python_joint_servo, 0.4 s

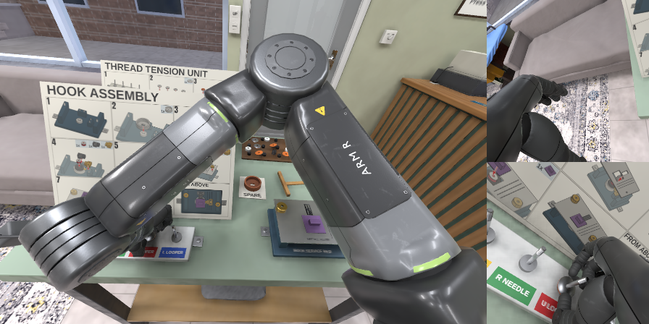R joints 126 3 -109 115 -98 90 -44, 412 18 19, 0 0 -100, 89 -46 0, 14, tips 17 27 106, 17 67 108, 6 44 68, -10 42 60, -21 40 54. L joints 130 67 -65 100 91 -110 32, 419 370 312, 0 0 -100, -100 0 0, 96, tips 15 12 123, 21 -106 124, 4 -106 125, -13 -107 122, -28 -104 102. Torso joints 184. Base. Head -29 32. Camera 153 -41 416, 65 -41 -64, -48 -87 8
right.servo_j([2.202, 0.058, -1.903, 2.003, -1.717, 1.574, -0.765])
right.gripper.move(0.014)
right.move_thumb(0.017, 0.027, 0.106)
right.move_index(0.017, 0.067, 0.108)
right.move_middle(0.006, 0.044, 0.068)
right.move_ring(-0.010, 0.042, 0.060)
right.move_little(-0.021, 0.040, 0.054)
left.servo_j([2.275, 1.177, -1.138, 1.748, 1.591, -1.913, 0.566])
left.gripper.move(0.096)
left.move_thumb(0.015, 0.012, 0.123)
left.move_index(0.021, -0.106, 0.124)
left.move_middle(0.004, -0.106, 0.125)
left.move_ring(-0.013, -0.107, 0.122)
left.move_little(-0.028, -0.104, 0.102)
torso.move(0.184)
base.move(0.000, 0.000, 0.000)
head.move(-0.505, 0.560)

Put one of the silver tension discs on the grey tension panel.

right.servo_j([2.271, 0.111, -1.836, 2.023, -1.628, 1.627, -0.791])
right.gripper.move(0.019)
right.move_thumb(0.016, 0.023, 0.106)
right.move_index(0.016, 0.071, 0.108)
right.move_middle(0.006, 0.044, 0.067)
right.move_ring(-0.010, 0.041, 0.059)
left.servo_j([2.276, 1.177, -1.138, 1.749, 1.592, -1.914, 0.567])
head.move(-0.504, 0.560)
